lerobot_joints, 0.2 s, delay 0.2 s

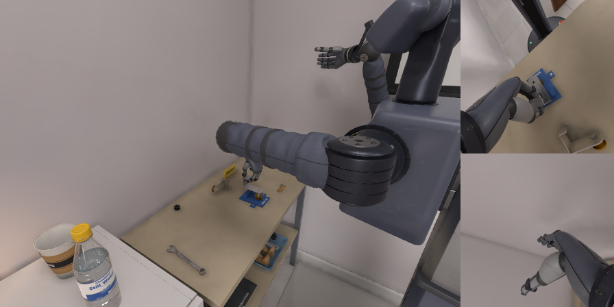R joints 57 61 2 128 38 -96 138, 495 -406 612, 95 30 6, 31 -91 -26, 96, tips 15 -12 123, 21 106 124, 4 106 125, -13 107 122, -28 104 102. L joints 87 1 -106 59 108 -75 -112, 571 -31 93, 44 5 -90, 86 25 44, 1, tips 15 -38 124, 24 -55 125, 7 -54 125, -10 -43 56, -22 -42 51. Torso joints 698. Base. Camera -45 624 603, 68 -62 -39, -67 -74 -1
{"right_j1.pos": 56.6, "right_j2.pos": 60.9, "right_j3.pos": 2.0, "right_j4.pos": 128.1, "right_j5.pos": 37.5, "right_j6.pos": -95.6, "right_j7.pos": 138.1, "right_grip.pos": 100, "right_thumb_x.pos": 14.9, "right_thumb_y.pos": -12.0, "right_thumb_z.pos": 123.1, "right_index_x.pos": 21.1, "right_index_y.pos": 105.6, "right_index_z.pos": 124.2, "right_middle_x.pos": 3.9, "right_middle_y.pos": 106.3, "right_middle_z.pos": 125.3, "right_ring_x.pos": -12.5, "right_ring_y.pos": 106.7, "right_ring_z.pos": 121.6, "right_little_x.pos": -28.2, "right_little_y.pos": 104.4, "right_little_z.pos": 102.2, "left_j1.pos": 86.7, "left_j2.pos": 1.2, "left_j3.pos": -105.8, "left_j4.pos": 58.5, "left_j5.pos": 107.7, "left_j6.pos": -75.0, "left_j7.pos": -112.2, "left_grip.pos": 1, "left_thumb_x.pos": 15.3, "left_thumb_y.pos": -38.5, "left_thumb_z.pos": 124.4, "left_index_x.pos": 24.0, "left_index_y.pos": -55.1, "left_index_z.pos": 125.3, "left_middle_x.pos": 6.7, "left_middle_y.pos": -54.3, "left_middle_z.pos": 124.9, "left_ring_x.pos": -10.0, "left_ring_y.pos": -43.1, "left_ring_z.pos": 55.6, "left_little_x.pos": -21.8, "left_little_y.pos": -41.7, "left_little_z.pos": 50.9, "t1.pos": 698.4, "forward.pos": 0.0, "left.pos": 0.0, "turn_left.pos": 0.0}

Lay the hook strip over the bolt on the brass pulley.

{"right_j1.pos": 56.8, "right_j2.pos": 60.9, "right_j3.pos": 1.9, "right_j4.pos": 128.1, "right_j5.pos": 37.5, "right_j6.pos": -95.7, "right_j7.pos": 138.1, "right_grip.pos": 100, "right_thumb_x.pos": 14.9, "right_thumb_y.pos": -12.0, "right_thumb_z.pos": 123.1, "right_index_x.pos": 21.1, "right_index_y.pos": 105.6, "right_index_z.pos": 124.3, "right_middle_x.pos": 3.9, "right_middle_y.pos": 106.3, "right_middle_z.pos": 125.3, "right_ring_x.pos": -12.6, "right_ring_y.pos": 106.7, "right_ring_z.pos": 121.6, "right_little_x.pos": -28.2, "right_little_y.pos": 104.3, "right_little_z.pos": 102.2, "left_j1.pos": 86.3, "left_j2.pos": 2.4, "left_j3.pos": -105.3, "left_j4.pos": 59.9, "left_j5.pos": 107.5, "left_j6.pos": -73.6, "left_j7.pos": -112.4, "left_grip.pos": 0, "left_thumb_x.pos": 17.4, "left_thumb_y.pos": -50.5, "left_thumb_z.pos": 120.4, "left_index_x.pos": 22.7, "left_index_y.pos": -50.0, "left_index_z.pos": 123.6, "left_middle_x.pos": 6.1, "left_middle_y.pos": -49.3, "left_middle_z.pos": 122.6, "left_ring_x.pos": -10.1, "left_ring_y.pos": -43.4, "left_ring_z.pos": 55.4, "left_little_x.pos": -21.4, "left_little_y.pos": -41.7, "left_little_z.pos": 50.9, "t1.pos": 698.4, "forward.pos": 0.0, "left.pos": 0.0, "turn_left.pos": 0.0}
